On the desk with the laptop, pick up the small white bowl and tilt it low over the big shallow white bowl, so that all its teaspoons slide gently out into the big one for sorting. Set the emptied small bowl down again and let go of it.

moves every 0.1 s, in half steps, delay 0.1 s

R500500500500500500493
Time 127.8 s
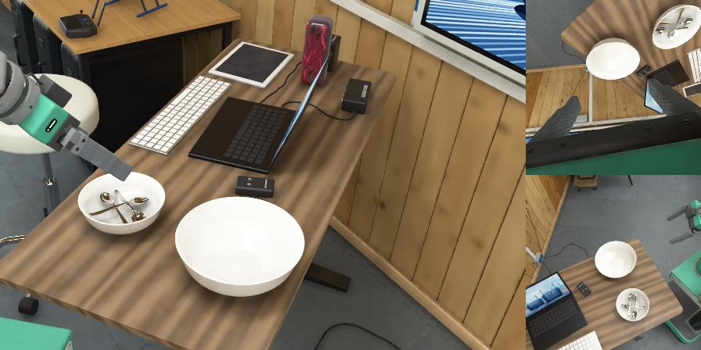C536 R452630434551576540433506574110e383619342

R496510508497494497500
R493522517490484495486
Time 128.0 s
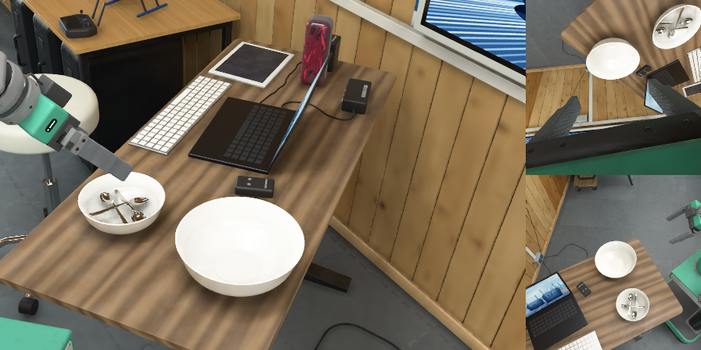C536 R452631434551576541432506573110e383619342

R490534527485476493500
R484540533481472490480
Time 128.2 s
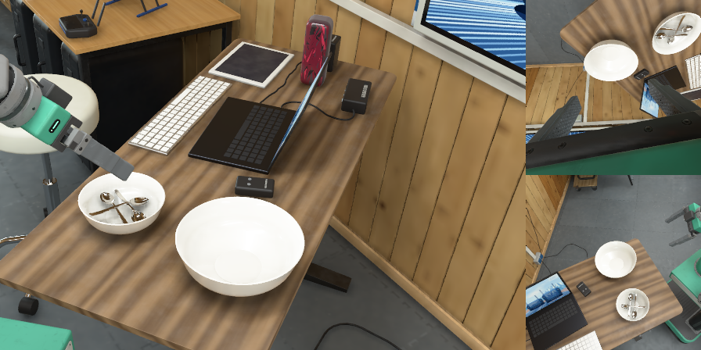C536 R451634436550577540427511568105e384619342

R481546536481470488500
R483546536481470490491
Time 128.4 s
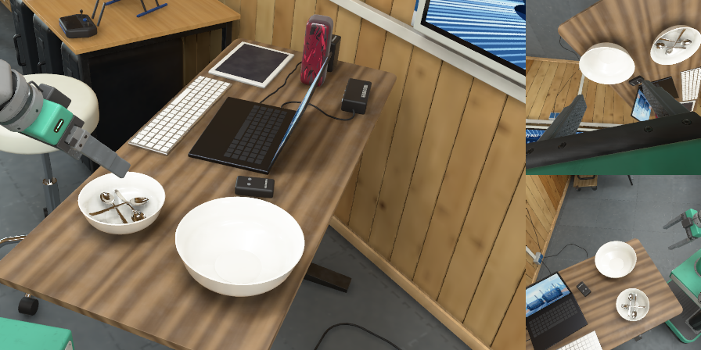C536 R449638440549578540421519558090e385620342

R481546536481468490500
R480544534481468490494
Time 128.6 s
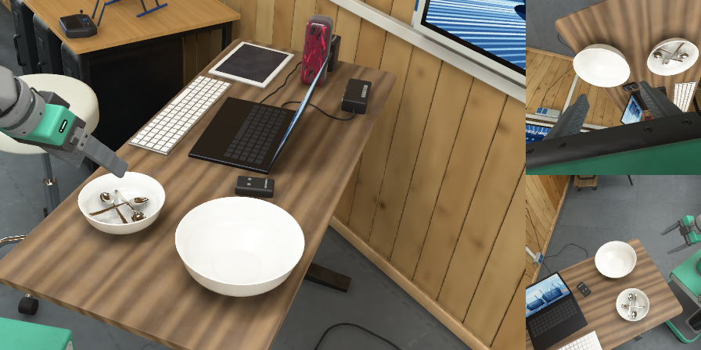C536 R448643444547579540416526548083e388619342

R480546534481468490500
R479546537481468490493
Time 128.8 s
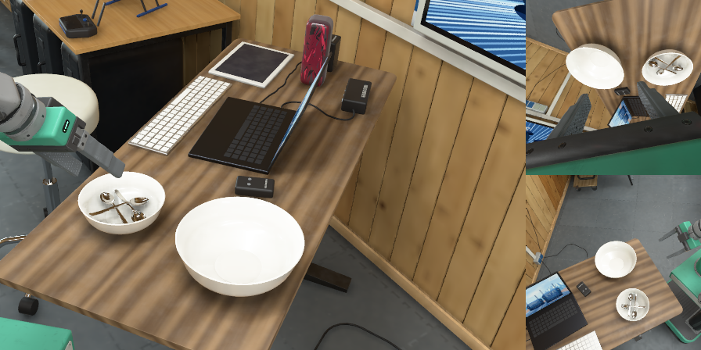C536 R446648448546580539412533535077e389619342

R479546537482468491500
R479546537482468491493
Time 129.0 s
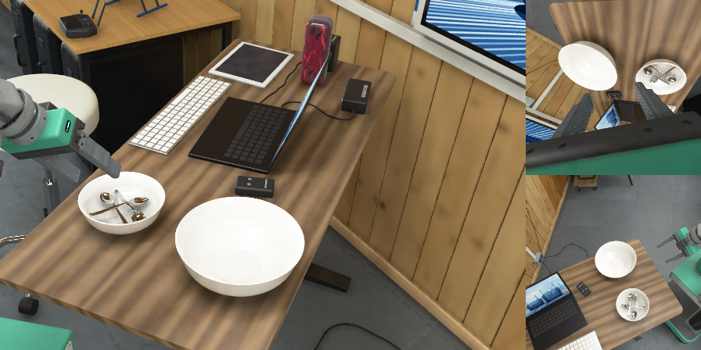C536 R444653452544581539410539522069e390619344

R481546536482468491500
R481546536484466491494
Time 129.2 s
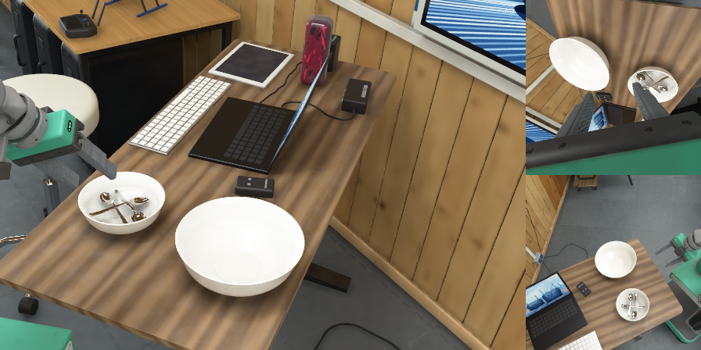C536 R442658456543582538410543509062e391618346

R481548536484466491500
R479548537485466493493
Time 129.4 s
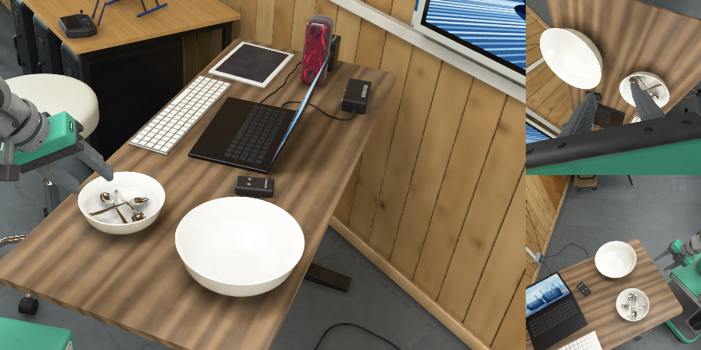C536 R440664460541583538411546495056e391617348

R479550537483466493500
R481548536483466493493
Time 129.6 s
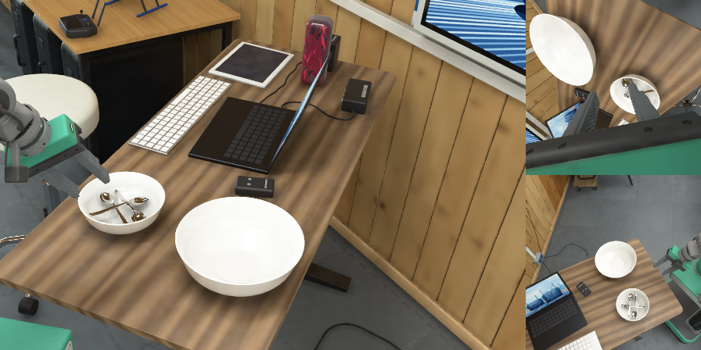C536 R437669464539584538414548481049e391616350

R481550536483466495500
R481550536486466496494
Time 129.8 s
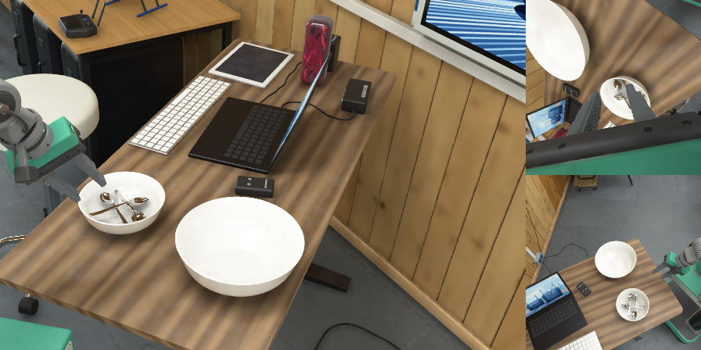C536 R435674468536586536419548467042e391614354

R481550536486464496500
R483550536486464496496
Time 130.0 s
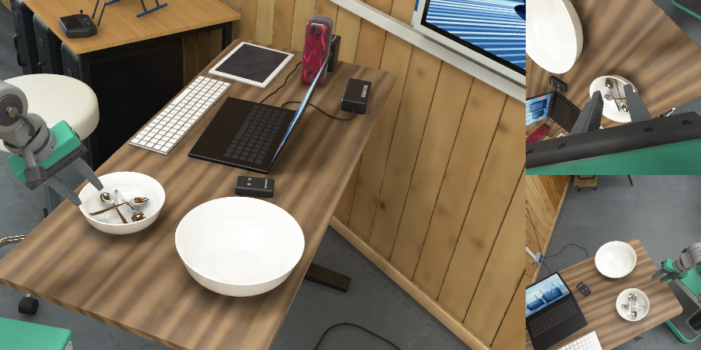C536 R433680472533587536424547454036e391613358

R483552536487466498500
R485552535487464500500
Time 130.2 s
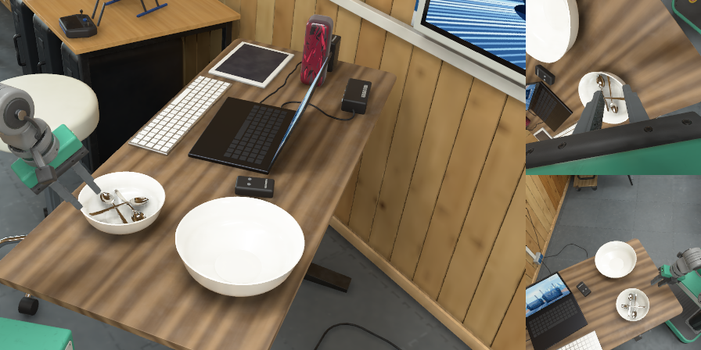C536 R432685476530589534432545442032e391612362

R487552534488464502500
R487550534490464501500
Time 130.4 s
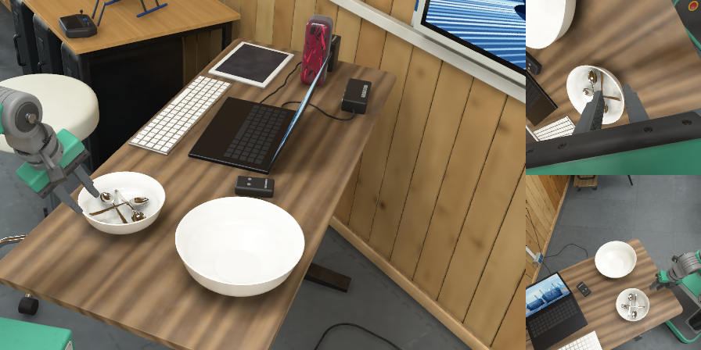C536 R430691479525591533440541431032e391610368

R488546527492468501500
R495536521494474502500
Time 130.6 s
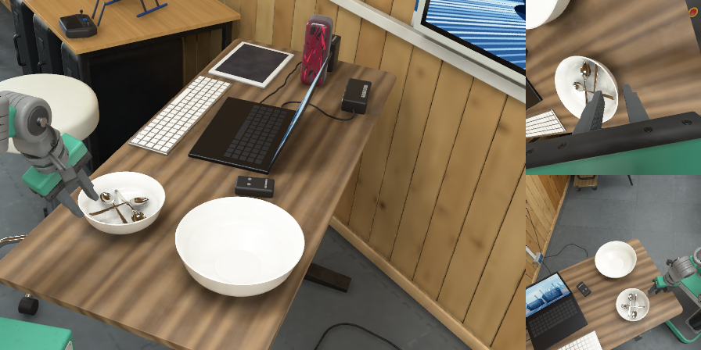C536 R428697483520592532450538423032e391609373

R498522513496484501500
hold
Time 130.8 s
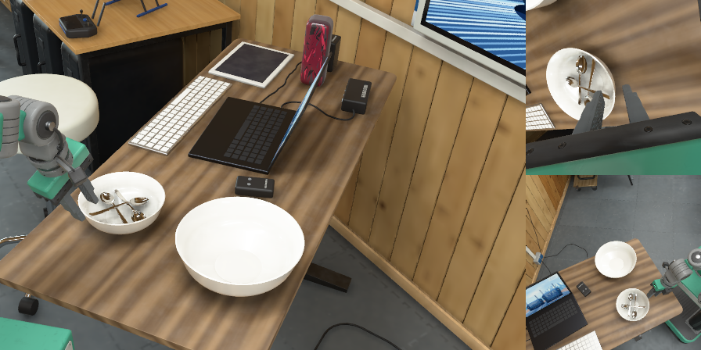C536 R428700485517593532456536418032e392609377

hold
hold
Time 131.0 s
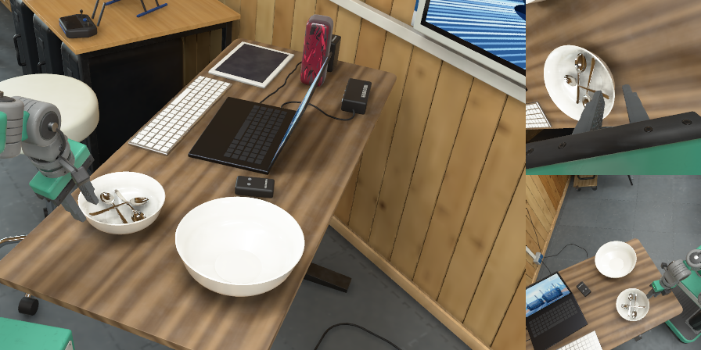C536 R428701485517593532457536417032e392609379

R501504502
R505522509
